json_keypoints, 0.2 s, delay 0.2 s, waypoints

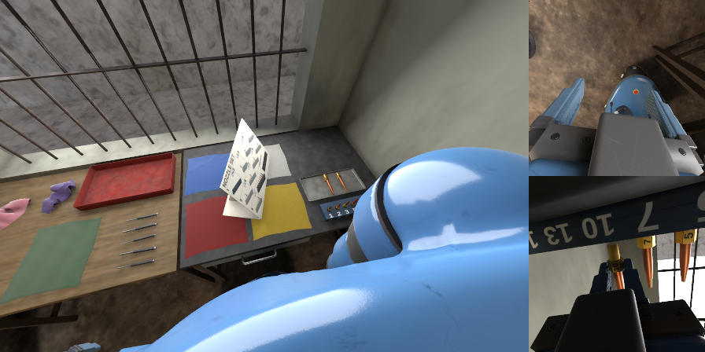R 252 -669 919, 92 -35 -15, 36 93 0, 22. L 179 550 883, 0 0 -100, 71 -71 0, 94. Base. Head -25 54. Camera 96 -31 1661, 53 -24 -81, -41 -91 0
{"right": {"points": [141.2, -627.2, 937.8, 244.5, -689.2, 919.4, 259.5, -649.8, 919.5]}, "left": {"points": [179.8, 549.7, 1003.1, 219.7, 509.2, 883.0, 139.2, 589.8, 883.2]}, "base": [0.0, 0.0, 0.000], "head": [-0.428, 0.947]}

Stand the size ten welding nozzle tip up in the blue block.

{"right": {"points": [140.8, -626.4, 934.8, 248.0, -678.0, 916.3, 255.2, -659.3, 916.2]}, "left": {"points": [179.7, 549.8, 1003.0, 219.6, 509.3, 882.9, 139.0, 589.9, 883.1]}, "base": [0.0, 0.6, 0.000]}
